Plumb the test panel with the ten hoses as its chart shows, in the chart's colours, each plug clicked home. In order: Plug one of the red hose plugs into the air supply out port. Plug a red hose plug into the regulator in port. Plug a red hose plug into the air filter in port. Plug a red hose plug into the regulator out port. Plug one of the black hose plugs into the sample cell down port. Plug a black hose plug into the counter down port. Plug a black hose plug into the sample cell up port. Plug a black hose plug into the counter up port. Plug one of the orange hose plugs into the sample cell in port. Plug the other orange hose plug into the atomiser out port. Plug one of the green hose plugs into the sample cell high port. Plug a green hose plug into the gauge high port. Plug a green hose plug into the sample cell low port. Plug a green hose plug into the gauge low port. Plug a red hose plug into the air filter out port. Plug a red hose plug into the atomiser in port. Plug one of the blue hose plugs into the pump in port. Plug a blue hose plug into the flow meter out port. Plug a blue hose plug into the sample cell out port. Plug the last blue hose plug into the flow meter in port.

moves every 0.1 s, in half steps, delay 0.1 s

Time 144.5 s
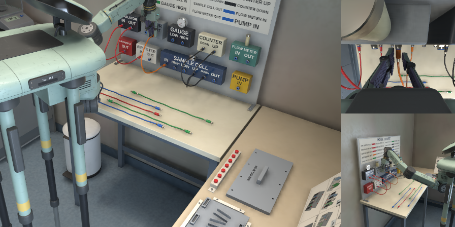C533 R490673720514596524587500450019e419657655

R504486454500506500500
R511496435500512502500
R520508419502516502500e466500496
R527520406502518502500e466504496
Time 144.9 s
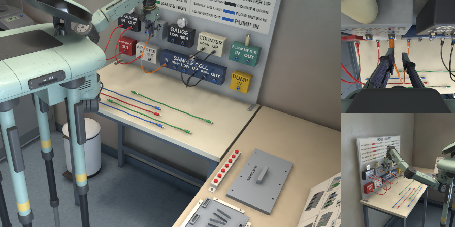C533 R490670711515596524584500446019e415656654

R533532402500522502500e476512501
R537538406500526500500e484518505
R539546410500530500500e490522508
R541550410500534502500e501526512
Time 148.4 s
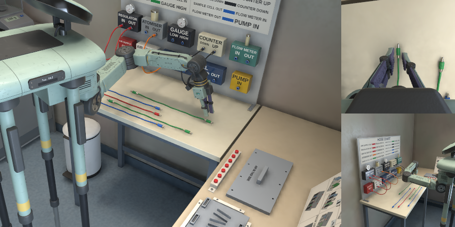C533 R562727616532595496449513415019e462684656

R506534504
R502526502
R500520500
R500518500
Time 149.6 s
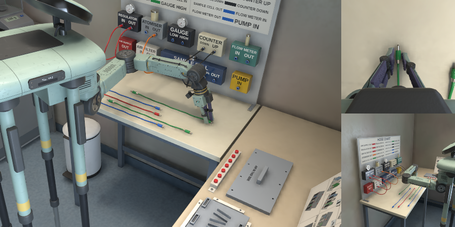C533 R563736617532595496449514415017e461688657

hold
hold
hold
hold
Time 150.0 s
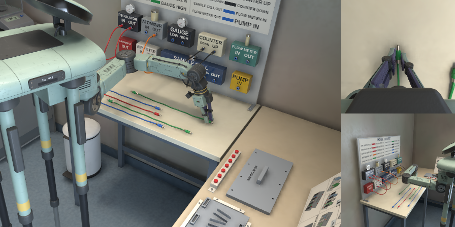C533 R563736617533594497449515415012e461688657

hold
hold
hold
R500494500
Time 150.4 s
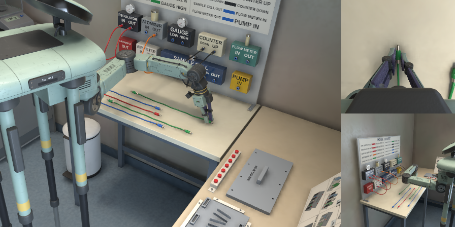C533 R563736617533594497449515415011e461688657

R500484500
R494470502500498502500
R484462505500496502500
R467458512498490502500
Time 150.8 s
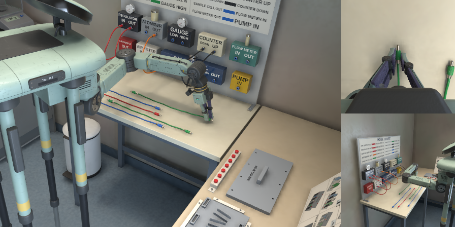C533 R562732617532595497449514415011e461686657

R447460521496482502500
R429468528494476502500e435484519
R418476532492474504500e421484520
R412478535492472506500e419484516
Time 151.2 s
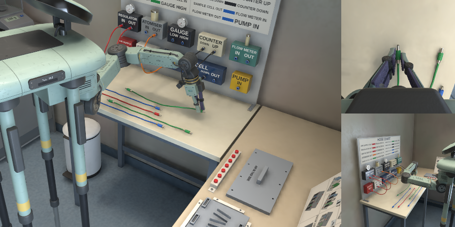C533 R549724622531595499462511408011e452683660

R412476535492472506500e415490514
R414478536492472504500e416492508
R418480540492470502500
R429486554494468502500
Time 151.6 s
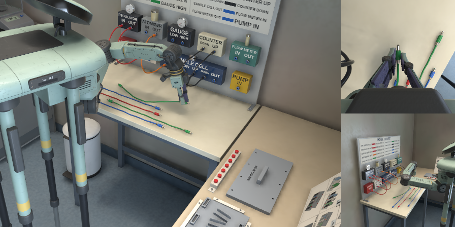C533 R530719630529596499482505402011e433680663

R441490567494468502500
R458496580494466500500e440500495
R467500590496464500500
R471500594498466500500
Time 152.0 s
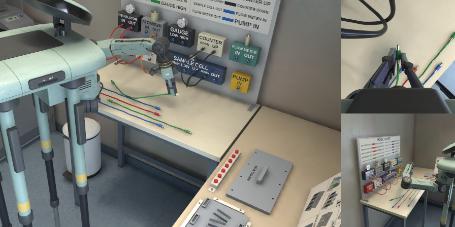C533 R518717645529596502508500400011e417681662

R471500594498466498500
R471500596498464498500e462502494
R473500594500464498500e470496494
R478498587500462498500e482494495
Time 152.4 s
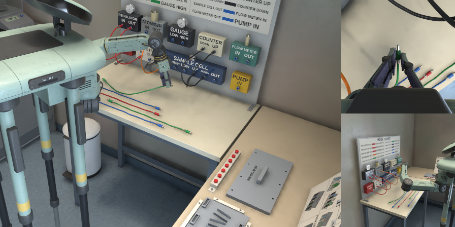C533 R512717666528596508533498406011e408683661

R484496573500462498500e492492496
R493492558502464500500e502484498
R502490548502464502500e514476499
R508490538502464502500
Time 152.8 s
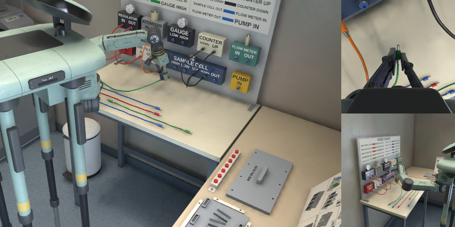C533 R509716681526595515558497419011e406681661

R510490536502462502500
R512488535502462502500
R514488533502466502500
R514490535502472502500
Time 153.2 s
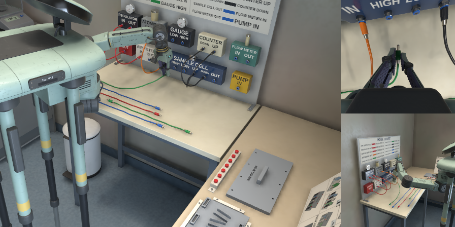C533 R511714689519596522579499438011e412676661

R514494535502480502500
R516496533500488502500
R515498527500494500500e526492501
R511500519
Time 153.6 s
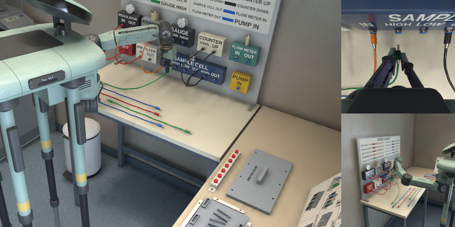C533 R515713696514596525586500449011e419674661

R507500512
R504500506
hold
hold
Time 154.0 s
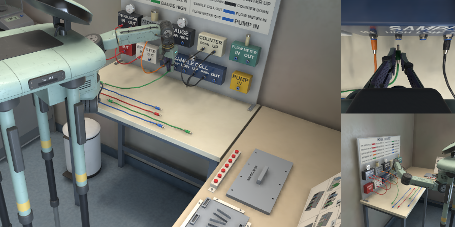C533 R516713699515596525586500450011e421673661

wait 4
R502498502
R504498504500498500500
R506500508
R507500512
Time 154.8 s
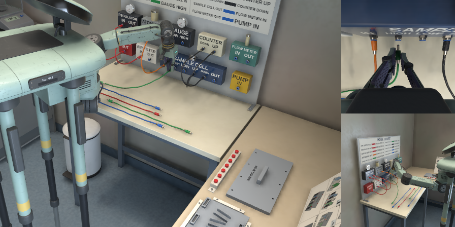C533 R516712699515596525587500450011e422673661

R507500512
R507500512
R507502512
R509500518502500500500
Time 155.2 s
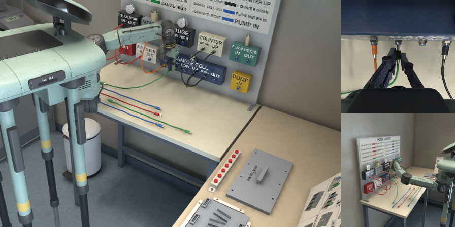C533 R518713702514596525587500450011e424674662

R511502521504500498500
R513502525506500496500
R514502529508500496500
R514502529
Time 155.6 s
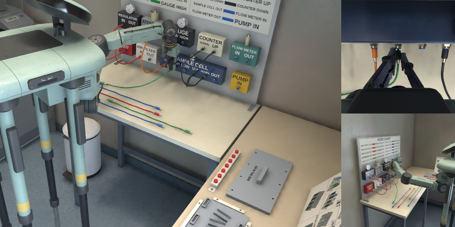C533 R519713704514596525587500450011e427674662

R511502525508498496500
hold
hold
R509502518
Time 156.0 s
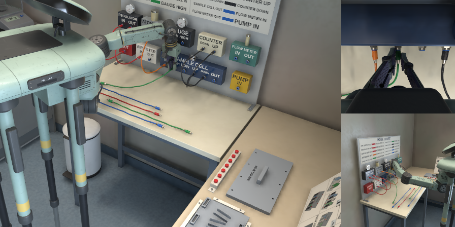C533 R519713704513596525587501450011e428674662

R505500510504498496500
R500500502502500498500e492492498
R496498496500500500500
R496498494
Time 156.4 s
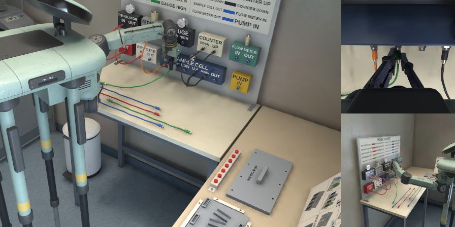C533 R519713704514596525587500450011e426673662

hold
hold
R498498496498500500510
R498498498498500500508
hold
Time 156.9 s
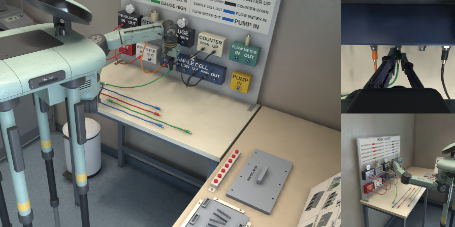C533 R519713704515596526587500450011e426674662

hold
hold
hold
R500500500
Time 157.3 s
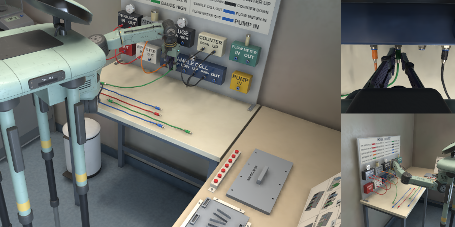C533 R519713704514596525587500450017e426674662

hold
hold
hold
R498496498
R496490494
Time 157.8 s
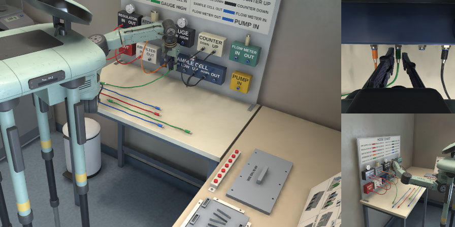C533 R519713704514596525587500450020e426674662

R491484486500498500500
R487478481500494500500
R477480471500488500500
R468486460500480500500
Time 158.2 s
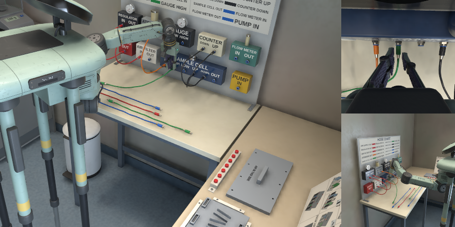C533 R517709701514596525588500452020e424672661

R462496452498472500500e462484492
R455504448498468498500e457482490
R451508444498464498500e457486490
R449508443498462498500e459488490
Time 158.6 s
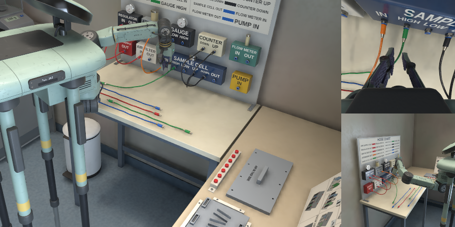C533 R509708691510596528595499470020e416669659

R451508442498464500500e463488490
R451508444498464500500e465490490
R451508446498462498500e465488488
R449510451496462498500e465488486
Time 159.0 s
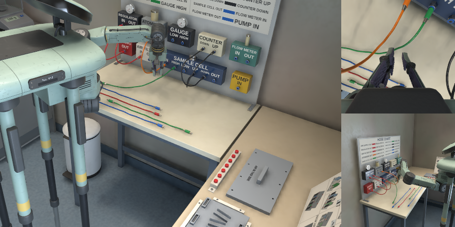C533 R498710679503596529600498497020e407666657

R442512459498462498500
R436512471498462498500
R431514487498464498500
R426516498498464498500
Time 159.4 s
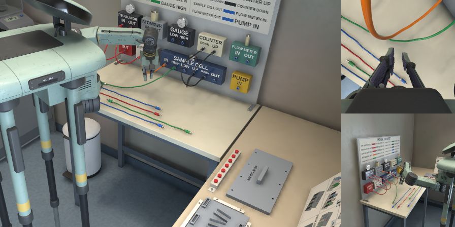C533 R486712670497596528597495525020e398664654

R424518502498464498500
R426518504498462498500e445500473
R424518510500462498500
R427516514500464498500
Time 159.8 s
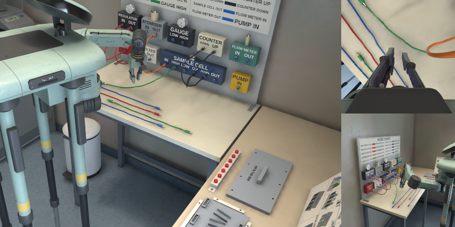C533 R469716670492596526586494551020e385666648

R425516524500464498500
R426514532500462500500
R428512540500462500500e458504470
R426512546500464498500e462504470
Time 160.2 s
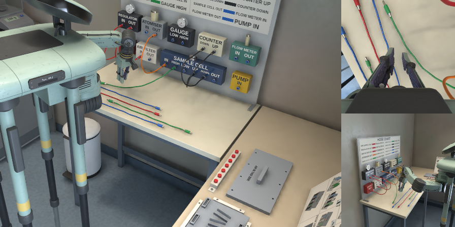C533 R451720675485596522565492576020e371668640

R426512548502464498500e467508474
R428512548502464498500e471510477
R436510543502468498500e479508481
R444510537502472500500e483504485
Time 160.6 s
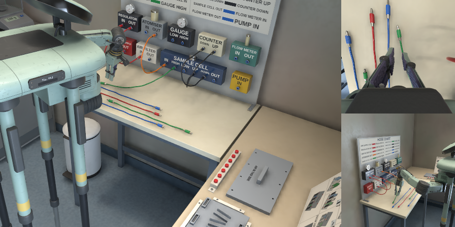C533 R435722686482597518542491590020e365671635

R459506526502480500500
R477502515502488500500
R490502506
hold
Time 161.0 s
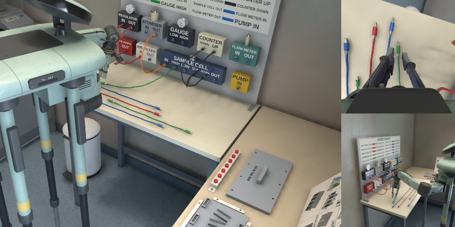C533 R428723690480597517530490595020e363671633

hold
hold
R500500500
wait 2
R500508502500498500500
R500518504
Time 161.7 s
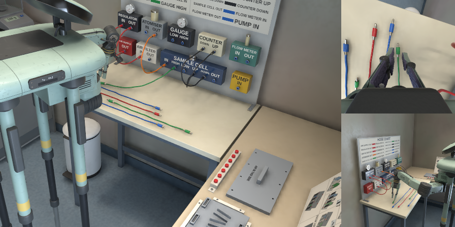C533 R427724691480596517530490595020e363671633

R498530506
R498538506
R498536504
R500526502
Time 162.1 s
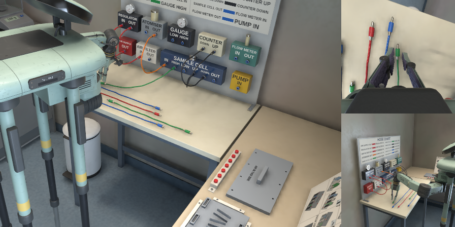C533 R427731692480597517529490595020e363675634

R500522500
R500518500e500502500
R500514500
R500508500500500500480
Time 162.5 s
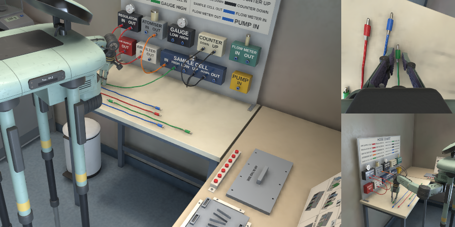C533 R427735692480596517529490595020e362677635

R500506500
hold
hold
R500496500
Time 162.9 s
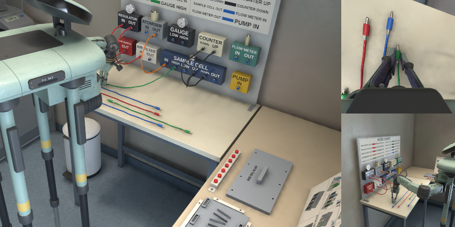C533 R427736692480597517529490595012e362677635

R500486500
R502470498500502500500
R508454494500506500500
R515444487498514500500
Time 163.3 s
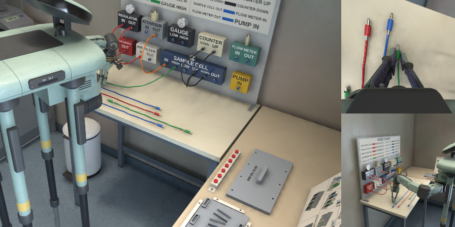C533 R428731692480597517530490595011e363675634

R525438481498522500500e510468497
R537438474498530502500e512466499
R548440468496536502500e518472507
R556444467496538502500e523476513
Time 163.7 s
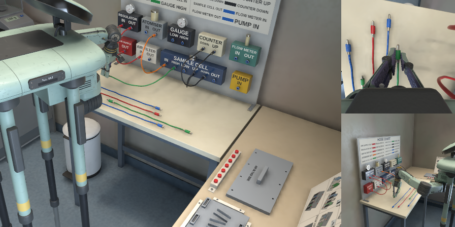C533 R433720688482597519545491589011e364670634

R562446469498538500500e529476517
R566446469498538500500e533476518
R568448468498538502500e539476522
R570446468498538502500e543476524
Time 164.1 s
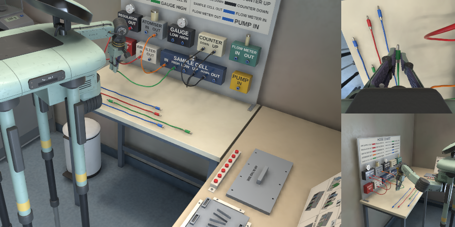C533 R446707681487597522568493573011e370664637

R568448468498536502500e545476522
R568448466498538502500e547478522
R569448470498538502500e549478522
R569452476498536500500e553480521
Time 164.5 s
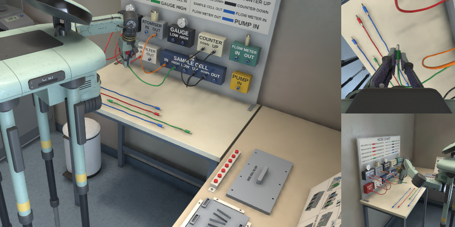C533 R461696674492597524586495550011e381659642

R571458486498536500500e557482521
R572464500500538502500
R575470512500538502500
R575476524500538500500
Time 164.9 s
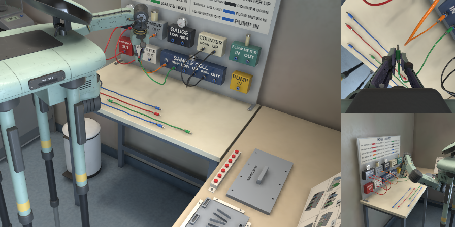C533 R477686671497597524597497524011e393655647

R576480530500538500500
R576480532500540500500e565500519
R576480532502540500500e569496515
R576480532502538500500e567498511
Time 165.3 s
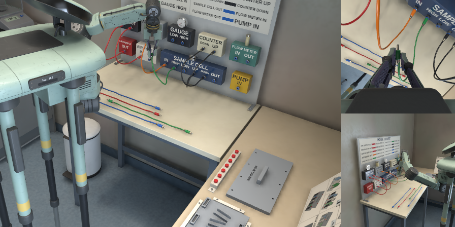C533 R493681676503597523600498495011e408655652

R574480532502536500500e569500509
R574480532502536500500e570500506
R570482533502534500500e568500503
R564486533502530500500e566500499
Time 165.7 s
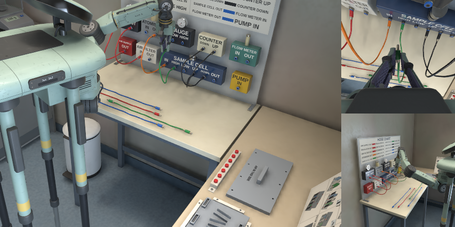C533 R512676684509597521593499464011e428654654

R554490535502522500500
R538492534504514500500
R525496529
R515498523
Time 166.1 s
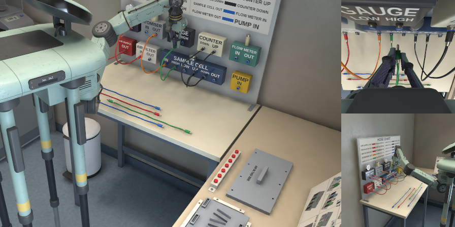C533 R522674691511597521587500450011e439655653

R507502514500500500500
R502502506
hold
hold
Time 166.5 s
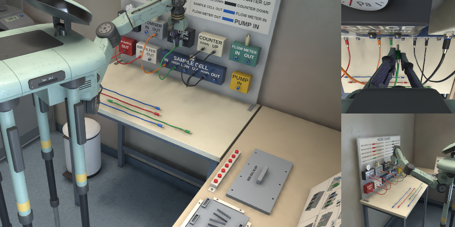C533 R524674694512597521587500450011e441655653

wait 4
R500500504
R502500506500502500500
R504500508
R505500510500504500500
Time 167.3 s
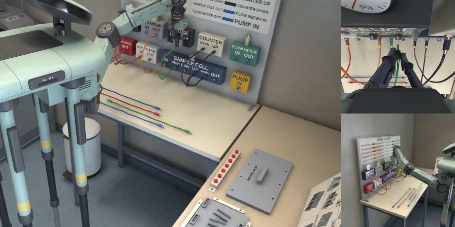C533 R524674695512597521587500450011e441655653

R505500512
R506500510
R508500510
R507500512500500498500
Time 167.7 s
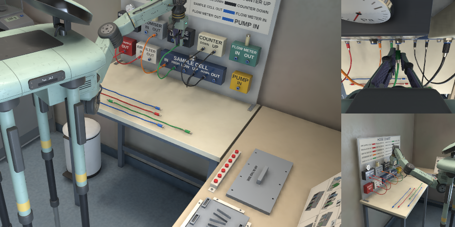C533 R525674697512597520586500448011e444655653

R507500514
R509500520502500498500
R513502523506500498500
R513504527508498496500
